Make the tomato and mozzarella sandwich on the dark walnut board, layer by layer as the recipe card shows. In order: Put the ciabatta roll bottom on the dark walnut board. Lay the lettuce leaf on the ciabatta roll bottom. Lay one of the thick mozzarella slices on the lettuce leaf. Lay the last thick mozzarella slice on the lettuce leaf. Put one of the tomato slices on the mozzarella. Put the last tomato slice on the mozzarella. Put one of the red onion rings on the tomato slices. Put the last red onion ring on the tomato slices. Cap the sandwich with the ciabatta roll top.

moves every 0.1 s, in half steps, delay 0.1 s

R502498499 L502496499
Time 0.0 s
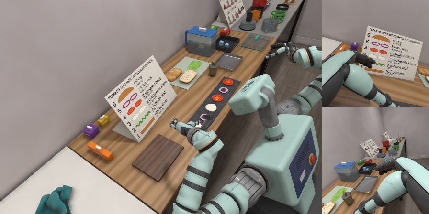C543 R621638483431549553556491582081t513490603i518589604m503590605e698657460 L513656395523549584597494477081t513510603i518411604m503411605e502675296

R505490496e510488477 L505488496
R508472494501500502500e529464436 L508470494501500502500e508474491
R510454490e536440415 L508452491e515452484
R508448491e528426421 L507448492501500502500e518442481
R503454498e518426447 L502458499e518442481
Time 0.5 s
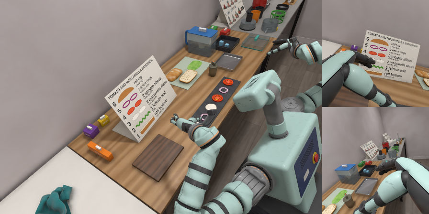C543 R622630482431548554557491582081t513490603i518589604m503590605e703649448 L514648394522548585597495477081t513510603i518411604m503411605e504669294

R495470506e512432476 L495472504e517448482
R492490509e505456494 L492490506499500498500e512468489
R495500506499500498500 L495500504499500498500e503490498
hold
L500496500
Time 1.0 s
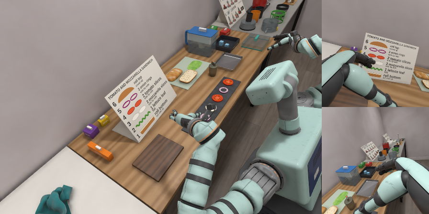C543 R621626483431549553557491582081t513490603i518589604m503590605e706635440 L513645395523549584597494477081t513510603i518411604m503411605e507659290

hold
hold
R503498498498498501500
R497500500495496504500
R490502500490494510500e499504508
